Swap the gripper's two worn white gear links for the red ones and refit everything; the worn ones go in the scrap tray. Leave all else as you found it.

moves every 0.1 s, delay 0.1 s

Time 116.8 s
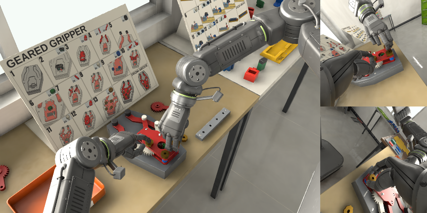C546 R513658365501600502483502402015t515526604i520553604m506554605r492535547l482535543e581594410 L487660355532594509461522411000t527435579i524408602m504467553r492468549l481468546e469623258

R498499499498435500500e446496478
R498498498498457500500t495508497m499494498r500501499 Li497508503
hold
hold
R499499499
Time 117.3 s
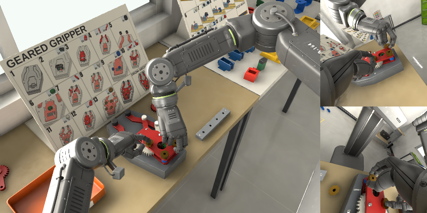C546 R513657365500600500540500408015t515526603i520553604m506554605r492536547l482535543e568593404 L487660355533594509461522411000t527435579i524408602m504467553r492468549l481468546e469623258

Li497507502
Rt496507499m500496499
R499499499501502500500t499502500i500499500m500499500
R499499499501504500500t500499500i500501500m500501500
R499499499500507500500i500501500
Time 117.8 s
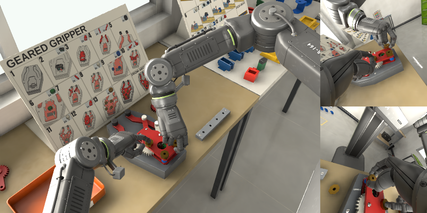C546 R513657365500600500540500408016t515525604i520554605m506555606r492536547l482535543e568592404 L487660355533594509461522411000t527435579i524408602m504467553r492468549l481468546e469623258

R499498499500514500500t499498500i500502500m500502500 Li498507502
R500498499500532500500i500502500e521495509
R500497499500552500500
R501498500500568500500e548482515
R501497500499574500500i500499500
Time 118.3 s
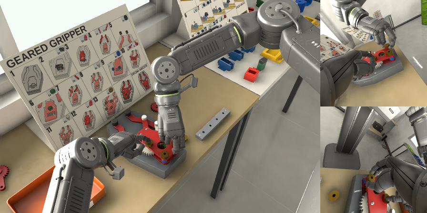C546 R512657365500600502502502400021t514523604i520556605m506557606r492536547l482535543e578590408 L486660355533594509461522411000t527435579i525407602m504467553r492468549l481468546e469623258

R501497499499571501500
R501497498499564501500t500499500i500501500m500501500r500500501l500500501e523460496 Li497507502
R500498497499556502500
R500498498499546502500e488439473
R502498497498536501500r500498502l501499502e489456479
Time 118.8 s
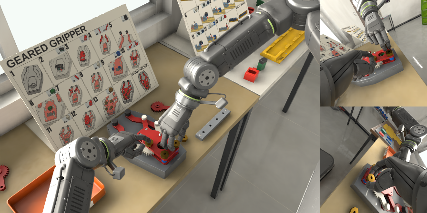C546 R512657365501600502418502443024t514521604i520557605m506558606r492536548l482535544e585572405 L487660355533594509461522411000t527435579i524408602m504467553r492468549l481468546e469623258

R503498497498530500500e502491497
R502499497499527500500t500501500r500500502l500499502e512523513 Li497507503
R500499500500528501500t499500500r500500502e515539519
R499499501501536501500t499499500r500500503l500499503e509545518
R499499502501551500500i500501500r500500503
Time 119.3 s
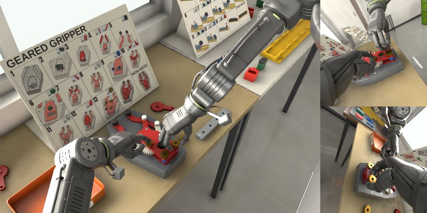C546 R513657364501600500403501475023t514522604i520557605m506558606r492534551l482533546e588577408 L487660355533594509461522411000t527435579i524408602m504467553r492468549l481468546e469623258

R499499501501565501500i500501501r500500503 Li497506502
R499499500501574501500l500500501e450507487
R499500498501577502500r500500502l500500501e431478467
R499501498501578501500l500500501e422454447
R500501499502578500500e423442429
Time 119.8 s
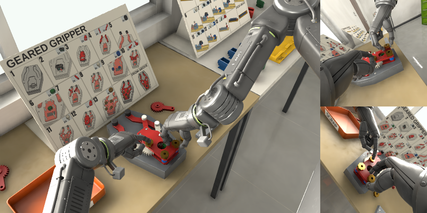C546 R512657364501600498421502561025t513521604i520558606m506558606r492534555l482533549e570577402 L487660355533594509460522411000t527435579i524408602m504467553r492468549l481468546e469623258

R501500501503578499500e432443418 Li497505502
R501499501503566499500e450460431
R501498501503543500500 Li498505501
Li498505501
hold
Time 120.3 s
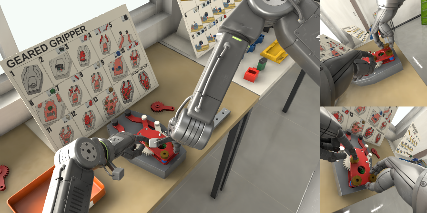C546 R512657364500600500497500600025t513521604i520558606m506558606r492534555l482533550e552563379 L486660355533594509460522411000t527435579i524407602m504467553r492468549l481468546e469623258

Li497507502
R501500500500501499500
Li497507502
hold
R501500500500500500500 Li497508503
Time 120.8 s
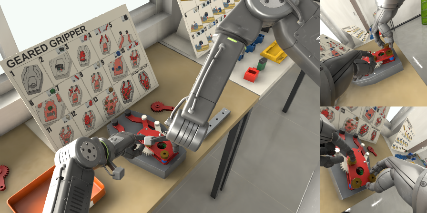C546 R512657364501600500500500600025t513521604i520558606m506558606r492534555l482533550e552563379 L487660355532594509460522411000t527435579i524407601m504467553r492468549l481468546e469623258

Rt499502501i500496500m500496500
R501499500500498500500t499504501i500495500m500495500
R500499500500497500500t500505500
R500499500500493500500t500503499i499498499m499498499
R500500500500487500500m499497499
R501500500500468500500t500502500i500498500
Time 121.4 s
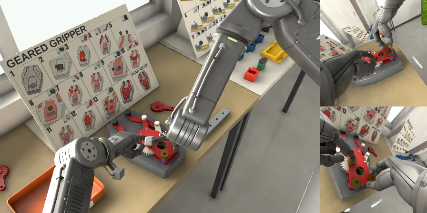C546 R512657364501600500496500600019t512524605i520555605m505556606r492534555l482533550e552562379 L487660355533594509460522411000t527435579i524408602m504467553r492468549l481468546e469623258

R501499500499448500500t500504499i500497500m500497499e528497526
R501499500499432500500t501509498i500495499m500495498r500500499l501500499e544509546
R502499499499425500500t501513496i499495498m500494497r500500497l501500498e561531565
R502500499499422501500t499512496e575551573
R502499500499422502500i499495499m500494498r500500498l501500498e582560566
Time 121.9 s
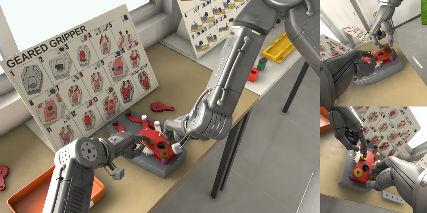C546 R512657364502600500427502569015t514526604i520552605m505554605r492534553l482533548e569568397 L486660355532594509460522411000t527435579i524407602m504467553r492468549l481468546e469623258

R502499502500424502500t499510497i499495499r500500498l500500498e575555549 Li497508503
R502499503500427502500r500500498e557534528
R501499502499435502500r500500498l500500498
R499499502498443502500e514495502
R498498502498451503500t498510497r500500498l500501498e506509503
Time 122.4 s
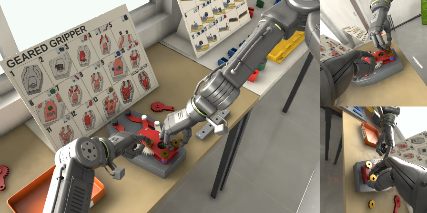C546 R513657364503600501403503475014t513527604i520552605m505554605r492534550l482533545e589579409 L487660355533594509460522411000t527435579i524408602m504467553r492468549l481468546e469623258

R497499502499451502500e504537509 Li497507502
R498499502499444502500
R498499502498436500500t497510497i499496499m500496499r499501498l500501499 Li498507502
R498499501497428500500t495509497 Li498507502
R498499500497424500500t495508498i499496499m500496499e454526490
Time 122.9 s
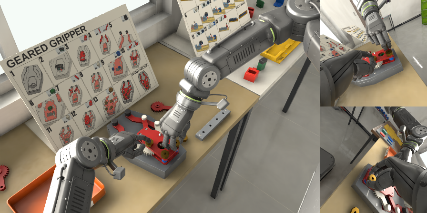C546 R513657365501600503448503415015t515526604i520553605m505554605r492535548l482534543e586594411 L487660355532594509461522411000t527435579i523408602m504467553r492468549l481468546e469623258

R498499499497422500500t494507498i500496499m500496499r500501499e443508482 Li498507502
R498499499497429500500t495506499i500497499m500497499r500501500e440489476
R498499498498451499500t496504499r500501501l500500501 Li498507502
R498499498499474499500t497503499i499498499m500497499r500500502 Li498507502
Rt497503499i499499499m500498499r500499502l500499502
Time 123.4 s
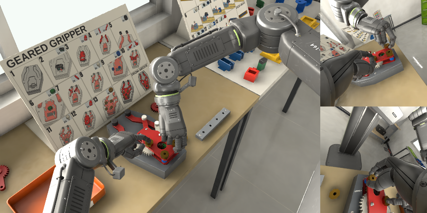C546 R513657365500600500536500407016t515525605i521553605m505554606r491536548l482535543e569593405 L487660355533594509461522411000t527435579i524408602m504467553r492468549l481468546e469623258

R499499499500497500500t497502499r500499502l501499502
Rt496505498i500497499m500497499r500499502l501499502
Rt496510497i499495499m500495498r500500501l501500500
Rt497512497i499494499m500494498r500501498l500501499
Rt497510497r500500498l500500499
